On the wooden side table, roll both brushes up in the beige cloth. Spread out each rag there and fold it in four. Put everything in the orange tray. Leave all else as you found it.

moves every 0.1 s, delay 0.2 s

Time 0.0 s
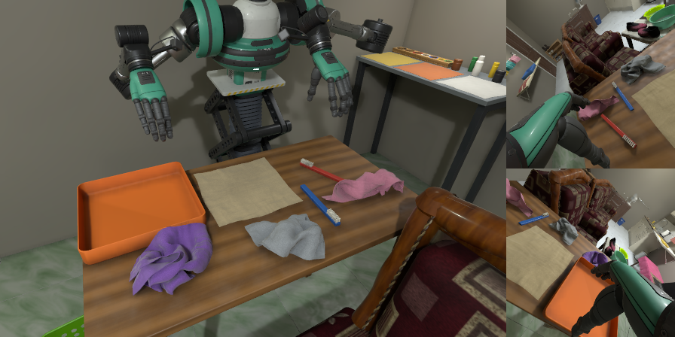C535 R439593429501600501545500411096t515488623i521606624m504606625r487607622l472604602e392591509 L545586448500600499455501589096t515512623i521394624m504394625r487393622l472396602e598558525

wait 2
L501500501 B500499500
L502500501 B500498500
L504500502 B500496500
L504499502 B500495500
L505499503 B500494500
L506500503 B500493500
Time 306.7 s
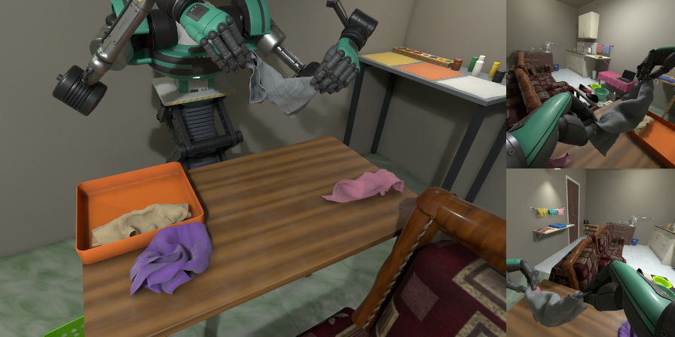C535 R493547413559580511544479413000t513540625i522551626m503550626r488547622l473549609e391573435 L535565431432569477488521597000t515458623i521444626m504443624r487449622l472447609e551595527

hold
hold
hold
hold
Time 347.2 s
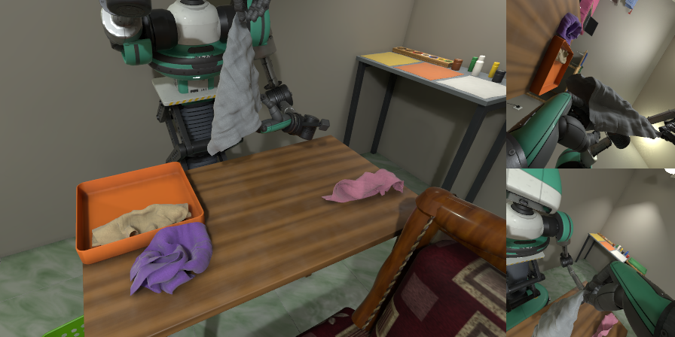C535 R492528429495596528557479580000t513540625i522551626m503551626r488547622l473549609e428519446 L497582443441419501562456565022t515471624i521435625m504434625r487435622l472433609e523620542

Lt500495499i500502500m500501500r500504500l500504500
Lt500499500i500501500m500502500r501500500l500500499
Lt500497500m500501500r500502500l500502500
Lt500494499i500503499m500502500r500502500l500502500
Lt500501500i500499500m500499500r500499500l500499500
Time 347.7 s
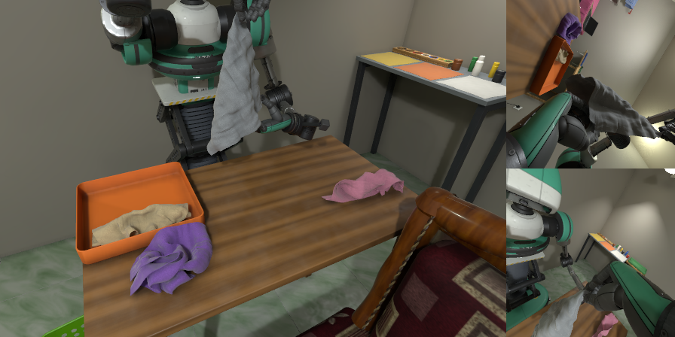C535 R492528429495596528557479580000t513540625i522551626m503551626r488547622l473549609e428519446 L497582443441419501562456565016t515468624i521437625m504436625r488438622l472437609e523620542

Lt500498500i500502500m500501500r500503500l500502500
L500500498t500495498i500503499m500502499l500502500
L500500497t501491497i500506498m500503499
L500499496t501492498m500503500l501502500
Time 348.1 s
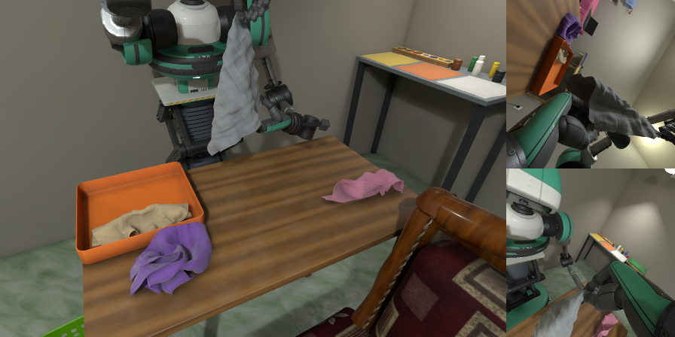C535 R492528429495596528557479580000t513540625i522551626m503551626r488547622l473549609e428519446 L497582442441419501562456565011t515464624i521440625m504437625r487441622l472439609e523620542

Lm500502500
Ll500501500
L500500500t500498499i499502500m500501499r500501500l500501500
Lm500501500r500502500l500501500
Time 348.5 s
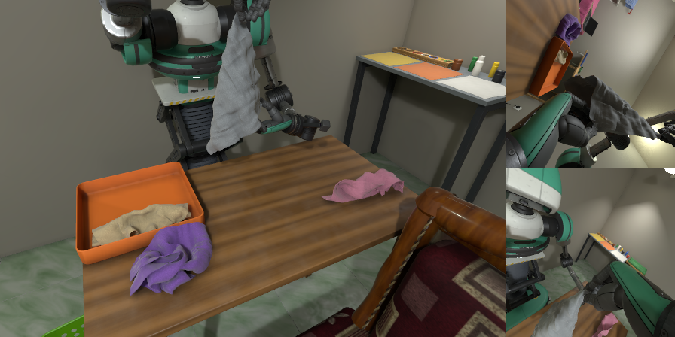C535 R492528429495596528557479580000t513540625i522551626m503551626r488547622l473549609e428519446 L497582441441420501562456565001t516457622i521443624m504440624r487443622l472441609e523619541

Lt500498499m500501500l500501500
Li500502500
hold
Lm500501500l500501500
Lt500497499i500503499
hold
Lr500501500
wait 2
R499502499500504500500 L503499502497499499500
R498505498500508500500e477502487 L507499503494498497500
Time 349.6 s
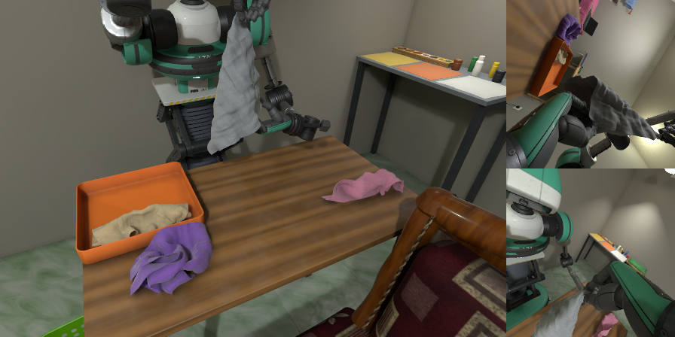C535 R492528429495596528557479580000t513540625i522551626m503551626r488547622l473549609e428519446 L497582441441419501562456565000t516458622i521444624m504442624r487445622l472443609e523619541

R496507495501511500500e470507485 L510499502492497496500
R496508494501513500500e470509485 L511499502491497495500
R496509493501515501500e470511486 L513498502490497495500
R496509494501516501500e469510488 L514498502489496494500
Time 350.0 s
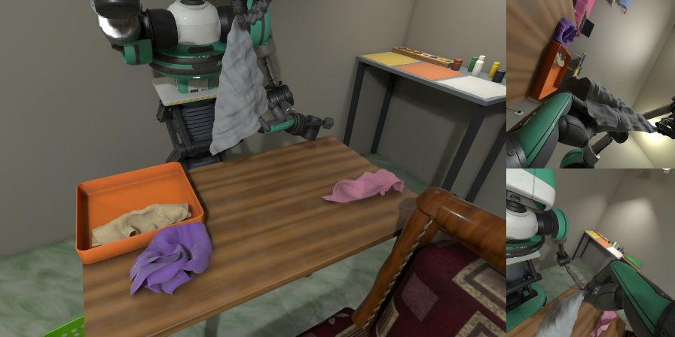C535 R492530428498596529565479573000t513540625i522551626m503551626r488547622l473549609e418521441 L500582442437422506558459570000t516458622i521444624m504442624r488445622l472443609e524619540

R496510493501517501500e469511490 L514499502489495493500
R496510492501518500500e470513490 L514497502488495492500
R496512491501518500500e472515491 L514498501488495491500
R495511491502518500500e472514493 L515497500488494490500
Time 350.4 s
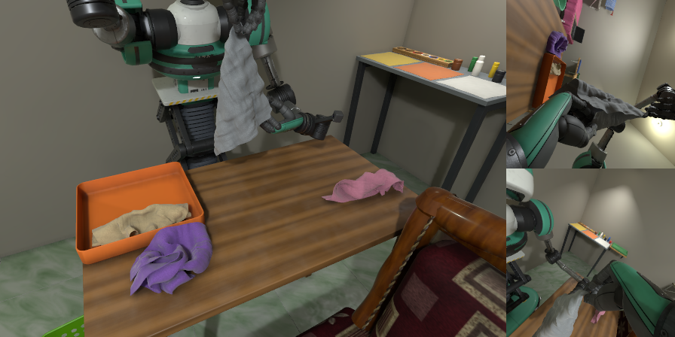C535 R490535425503595531580480556000t513540625i522551626m503551626r488547622l473549609e406526436 L505581443430430514550465579000t516458622i521444624m504442624r488445622l472443609e527617538

R495511491502518500500e473512495 L515497500488494490500
R496511492502518500500e472510498 L514497501489494490500
R497511492501517500500e475506500 L512497500490493490500
R497511492501517500500e476504501 L511496499490493489500
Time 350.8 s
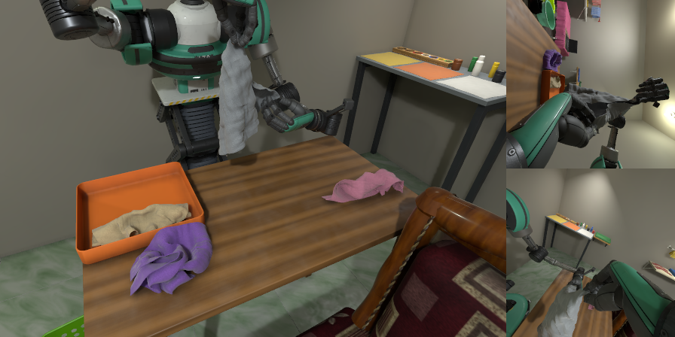C535 R489539422509595531591479536000t513540625i522551626m503551626r488547622l473549609e397530435 L510581443421441518541472587000t516458622i521444624m504442624r488445622l472443609e529616536

R497511491502516500500e479503502 L510497498490493489500
R497511491502515500500 L511496497491493489500
R497511491502515500500 L511496496492493489500
R497511491502515500500 L511496495492493488500
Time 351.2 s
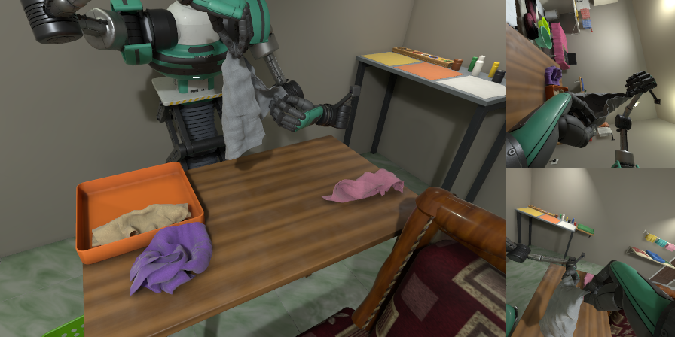C535 R488544418517594530597479511000t513540625i522551626m503551626r488547622l473549609e386532435 L515580443411458517527481594000t516458622i521444624m504442624r488445622l472443609e533613535

R497511490502515500500 L511496494492492488500
R498511490502515500500 L511495493492491488500
R498511490502515499500 L511495493493491487500
R498511490502514499500 L511494493493491487500
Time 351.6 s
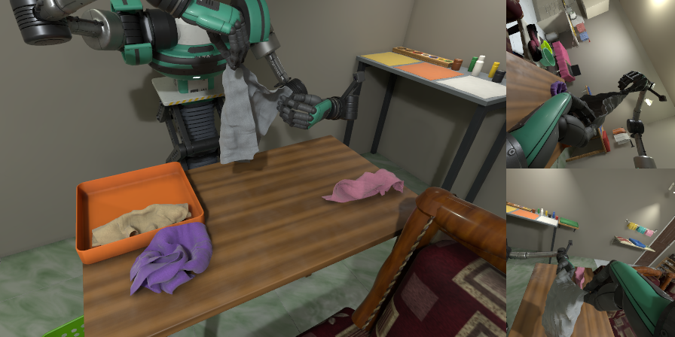C535 R487548414523593529597479489000t513540625i522551626m503551626r488547622l473549609e380534436 L519580440404475511514489598000t516458622i521444624m504442624r488445622l472443609e536611534

R498510490502514499500 L511494492494491487500
R499511490502514499500e491497504 L510494491495491487500
R499510490502514499500 L509494491495491486500
R499510490502514499500 L509494491496491486500
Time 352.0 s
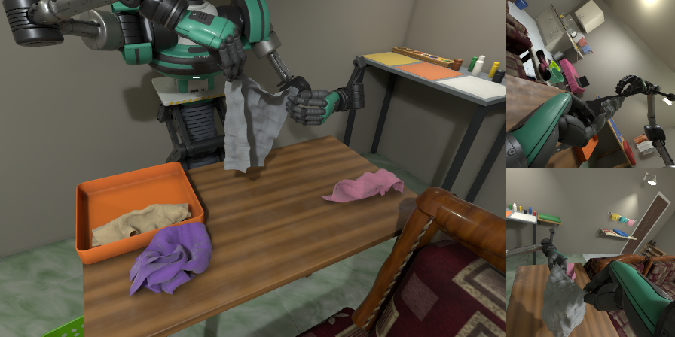C535 R487553410530592526593479469000t513540625i522551626m503551626r488547622l473549609e375534438 L523578436400494500500497600000t516458622i521444624m504442624r488445622l472443609e540609534

R500510491501514499500 L508494490496491486500
R500510491501514499500 L507495490497490487500
R501509490501514499500 L506494490497490487500
R501509490501514499500 L507494490498490486500
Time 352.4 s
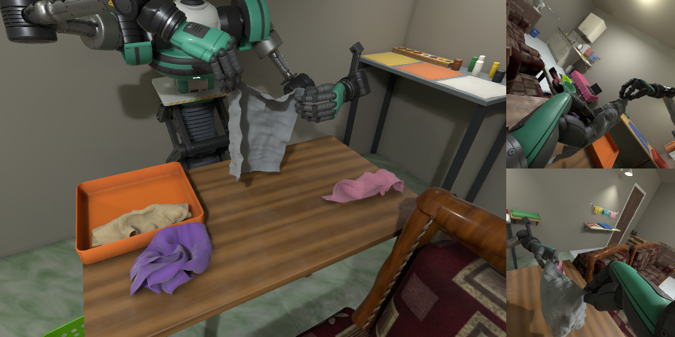C535 R487558406536591522585479451000t513540625i522551626m503551626r488547622l473549609e372533439 L527577432402513487488504599000t516457622i521444624m504442624r488445622l472443609e543606534

R502509490501514499500 L507493489499490485500
R502510490501514499500 L506493488499490485500
R502509489501514499500e502491502 L507493487500489485500
R503509489501514499500e504489502 L506493487500489485500
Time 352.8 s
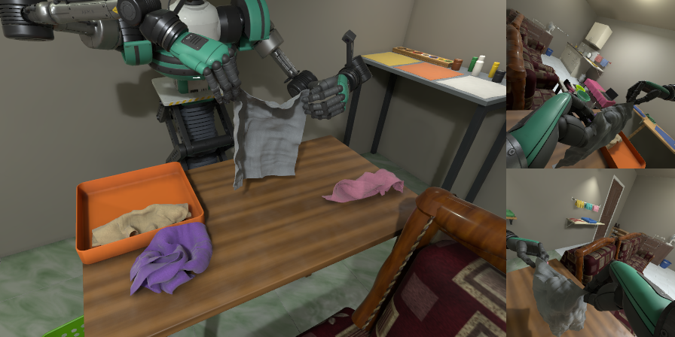C535 R488561401541590516573479435000t513540625i522551626m503551626r488547622l473549609e371532440 L530575427409532474475510596000t516457622i521444624m504442624r488445622l472443609e547603535

R503508489501514499500 L506493487501489485500
R503509490501514499500 L505494487501490486500
R503508491500512499500 L506493488501491487500
R502506492500511499500 L505494489501492489500
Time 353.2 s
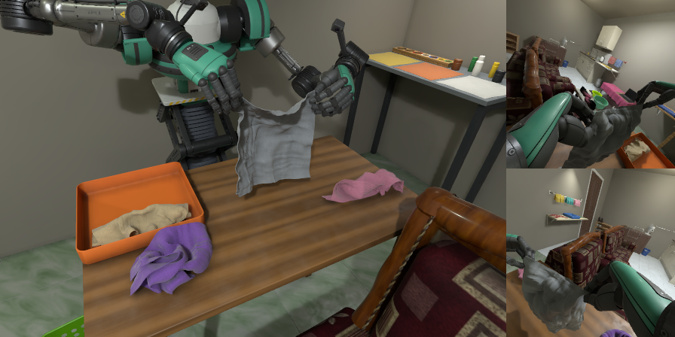C535 R489565396544589510559479422000t513540625i522551626m503550626r488547622l473549609e373528440 L533573421422550461464516592000t516457622i521444624m504442624r488445622l472443609e550598533

R502505493500509499500 L504495491501493491500
R502504494500508499500 L503496493501494493500e506491497
L502497496501496495500e505493499
hold
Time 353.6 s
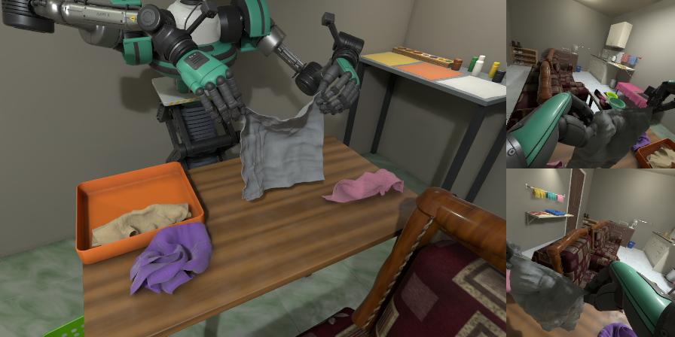C535 R490568393546588503547479414000t513540625i522551626m503550626r488547622l473549609e375528440 L536571416435561454457520588000t516457622i521444624m504442624r488445622l472443609e553595531

hold
hold
hold
hold
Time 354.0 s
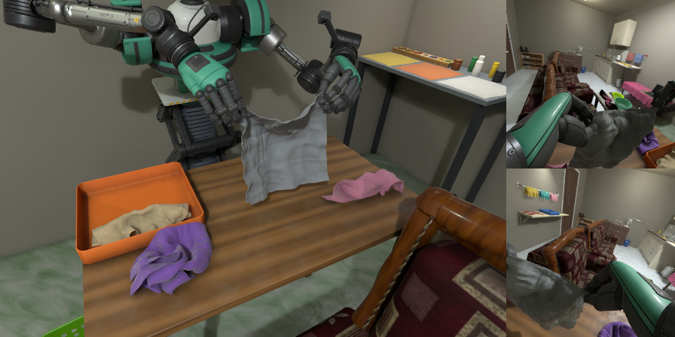C535 R490568392547588502545478413000t513540625i522551626m503550626r488547622l473549609e375527440 L536571416438563453455521587000t516457622i521444624m504442624r488445622l472443609e553594531

hold
hold
hold
hold
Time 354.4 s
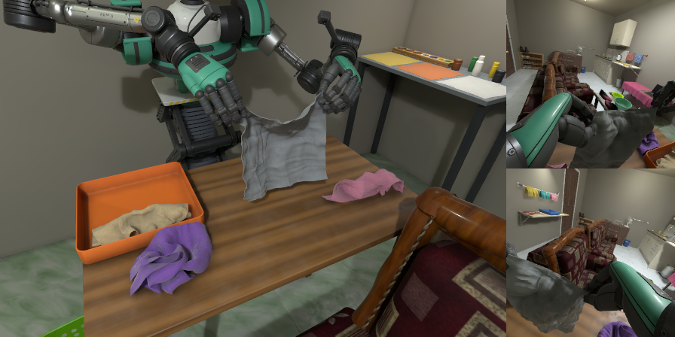C535 R490568392547588502545478413000t513540625i522551626m503550626r488547622l473549609e375527440 L536571416438563453456521587000t516457622i521444624m504442624r488445622l472443609e553594531

hold
hold
hold
hold
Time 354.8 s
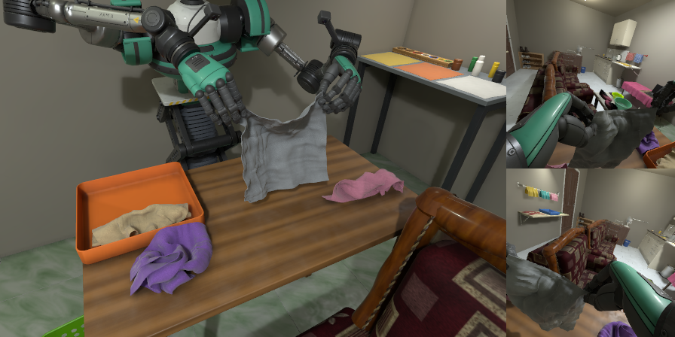C535 R490568392547588502545478413000t513540625i522551626m503550626r488547622l473549609e375527440 L536571416438563453456521587000t516457622i521444624m504442624r488445622l472443609e553594531

hold
hold
hold
R500507494501500501500 L503507495500500499500
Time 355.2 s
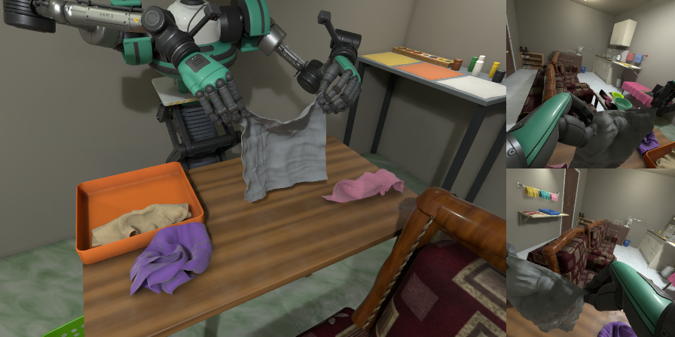C535 R490568392547588502545478413000t513540625i522551626m503550626r488547622l473549609e375527440 L536571416438563453456521587000t516457622i521444624m504442624r488445622l472443609e553594531

R500514487 L506514490501500498500
R500520485 L507520488
R499521488500501500500e504505497 L505520490501499498500
R498519495 L501520497
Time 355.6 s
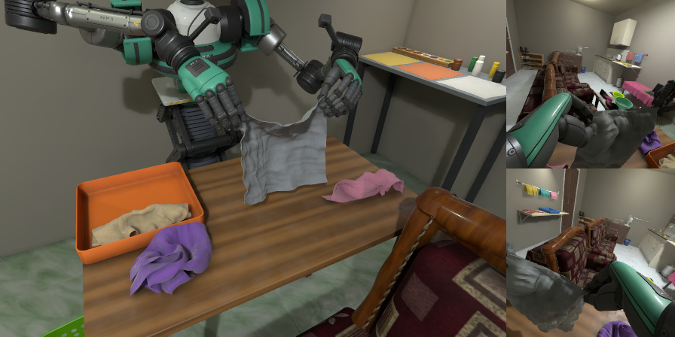C535 R490572389546589503545480413000t513540625i522551626m503550626r488547622l473549609e377529438 L538575413439564454456521587000t516457622i521444624m504442624r488445622l472443609e552594530

R497517501 L499517503501500498500
R495516507 L496516508m500501500
R494516510 L494516510501500499500
R493515513500500501500 L493516513
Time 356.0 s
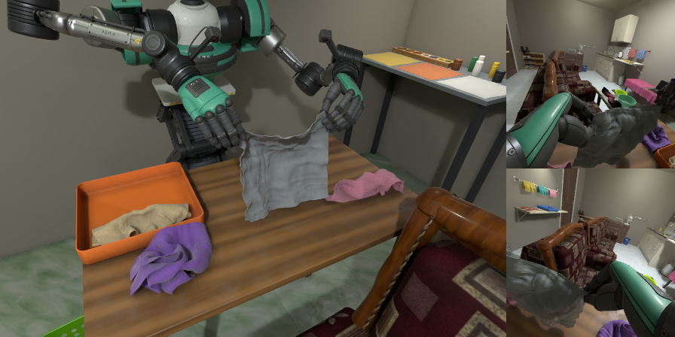C535 R489580387546589503544480413000t514540625i522551626m503550626r488547622l473549609e377532438 L539582412441566454456521587000t516457622i521444624m504442624r488445622l472443609e551597532

R492516514 L493515514500499499500t500497499
R492515515 L493515515
R493515514 L492515514501500499500l500501500
R493515514499500501500e493504502 L493515513501500499500
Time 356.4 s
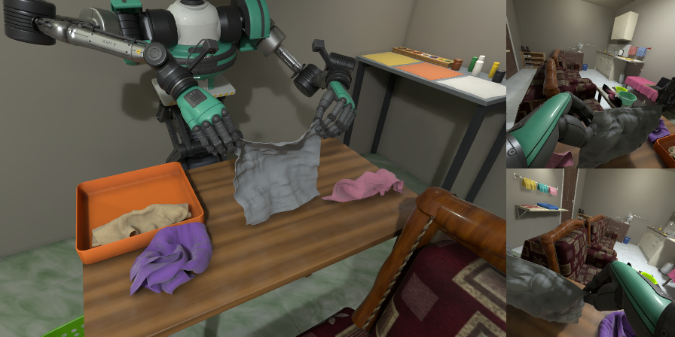C535 R487587393545589503544480413000t514540625i522551626m503550626r488547622l473549609e373534439 L536589417442567454456521587000t516457621i521444624m504442624r488445622l472443609e551600539

R494515514 L493515513
R494515514 L493515514500500499500
R493515514499500500500 L493514514
R492515514 L492515515500500498500
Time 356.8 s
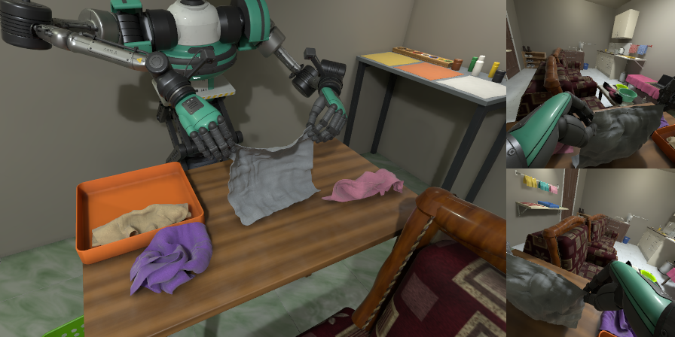C535 R484593398544590501544480413000t514540625i522551626m503550626r488547622l473549609e370537439 L533596423443568455456521587000t516457621i521444624m504442624r488445622l472444609e550603545

R492514515498500501500 L492515515
R493514515 L492514515499500499500
R493514516498500500500 L492514515499500499500
R493514516499501500500 L492514515
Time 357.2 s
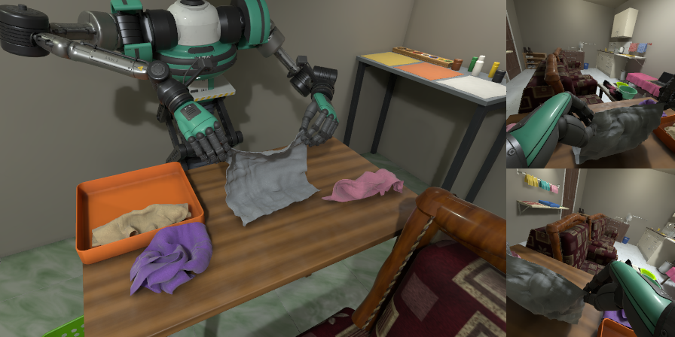C535 R481599404544590499545478413000t514540625i522551626m503550626r488547622l473549609e366541440 L530602429444569454456522587000t516457621i521444624m504442624r488445622l472444609e549605553

R492514516499501500500 L492513515500500498500
R492513516499500501500e493505503 L492513516
R491513517499500501500e495504503 L491513517500500498500
R491513519499500501500 L490513517
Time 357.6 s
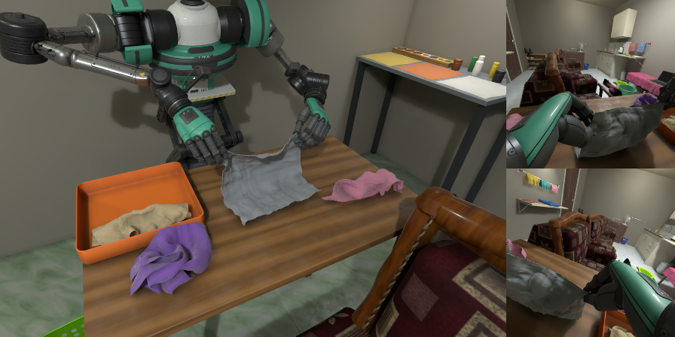C535 R478605410544590498544477413000t514540625i522551626m503550626r488547622l473549609e363545441 L527607435446570453456524587000t516457621i521444624m504442624r488445622l472444609e547606561

R490515520499500501500 L490515517500500499500
R491512518498500501500 L491512516500500499500
R491511518 L492511516500500498500
R492510516499501501500 L493509514
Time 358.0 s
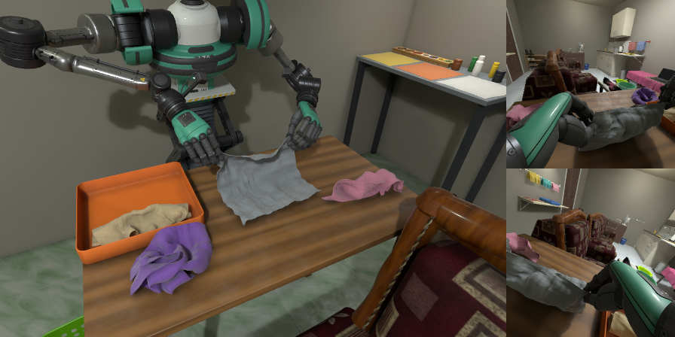C535 R474609417542591496544476413000t514540625i522551626m503550626r488547622l473549609e361547442 L524612441447571453456525586000t516457621i521444624m504442624r488445622l472444609e545607567

R494508512 L494507511
R497504507 L497504506
L499502502
hold
